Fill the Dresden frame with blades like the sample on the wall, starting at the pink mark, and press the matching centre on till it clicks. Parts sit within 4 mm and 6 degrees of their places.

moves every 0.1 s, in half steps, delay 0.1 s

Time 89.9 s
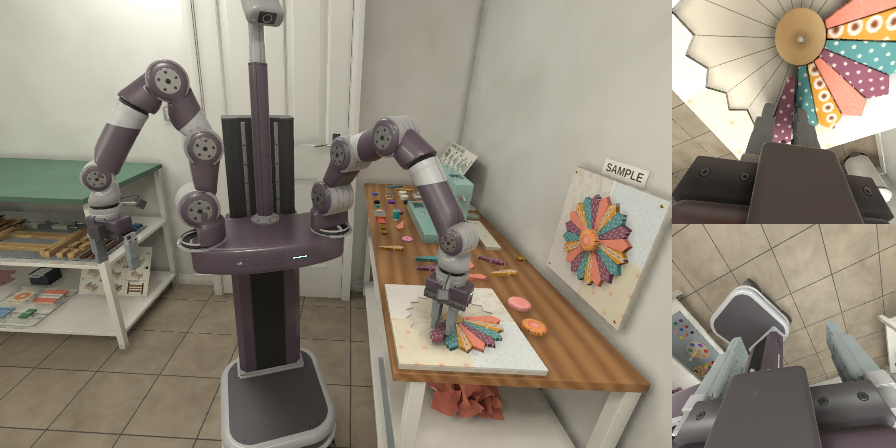C522 R361610450500600500404500530094e400499469 L564631417500600500578500438024e533525456

L506508508
L506506508
L505502507
hold
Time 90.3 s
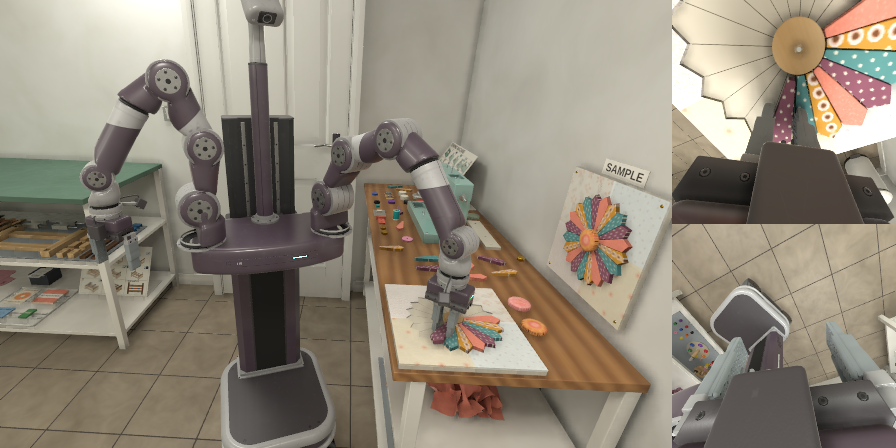C522 R361610450500600500404500530094e400499469 L565633418500600500578500438024e534526456

L500498503
hold
hold
L500498500501500498516
hold
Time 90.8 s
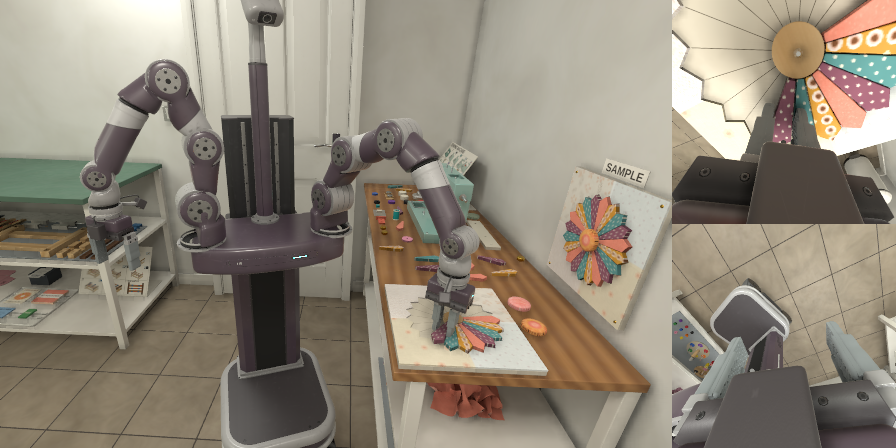C522 R361610450500600500404500530094e400499469 L565633419500600500578500438036e534526456

hold
hold
hold
L499490502
L500480503
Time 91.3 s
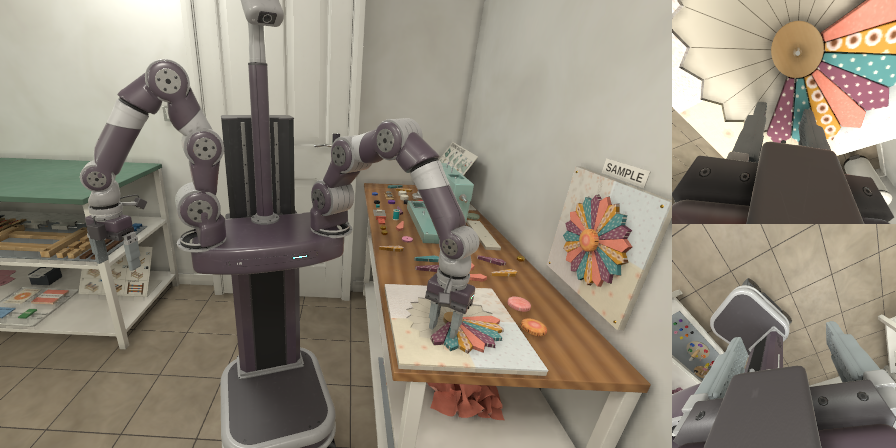C522 R361610450500600500404500530094e400499469 L565632419501600501578500438040e534525456

L508472512499498502500
L517468523499494502500
L534470543500490500500
L550478562500488500500
